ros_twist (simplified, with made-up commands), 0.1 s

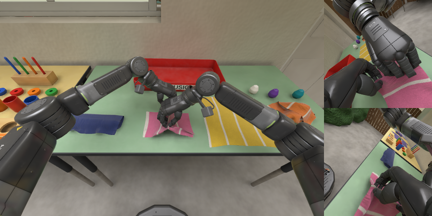R 455 -27 72, -5 7 -100, 0 100 7, 0, tips 16 42 122, 21 57 125, 4 57 124, -13 54 122, -28 56 109. L 552 -25 71, -5 -8 -100, -1 100 -8, 1, tips 16 -42 122, 22 -58 125, 4 -57 124, -13 -54 121, -27 -56 109. Base. Head 0 40. Camera 142 0 512, 68 0 -74, 0 -100 0

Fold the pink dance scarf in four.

right_twist: {linear: {x: 0.014, y: -0.007, z: 0.028}, angular: {x: 0.00, y: 0.00, z: 0.00}}
right_gripper: {position: 0.000}
right_thumb: {thumb_x: 0.000, thumb_y: 0.000, thumb_z: 0.000}
right_index: {index_x: 0.000, index_y: 0.000, index_z: 0.000}
right_middle: {middle_x: 0.000, middle_y: 0.000, middle_z: 0.000}
right_ring: {ring_x: 0.000, ring_y: 0.000, ring_z: 0.000}
right_little: {little_x: 0.000, little_y: 0.000, little_z: 0.000}
left_twist: {linear: {x: 0.014, y: -0.001, z: 0.027}, angular: {x: 0.00, y: 0.00, z: 0.00}}
left_gripper: {position: 0.000}
left_thumb: {thumb_x: 0.000, thumb_y: 0.000, thumb_z: 0.000}
left_index: {index_x: 0.000, index_y: 0.000, index_z: 0.000}
left_middle: {middle_x: 0.000, middle_y: 0.000, middle_z: 0.000}
left_ring: {ring_x: 0.000, ring_y: 0.000, ring_z: 0.000}
left_little: {little_x: 0.000, little_y: 0.000, little_z: 0.000}
cmd_vel: {linear: {x: 0.000, y: 0.000}, angular: {z: 0.00}}
head: {pan: 0.00, tilt: 0.00}
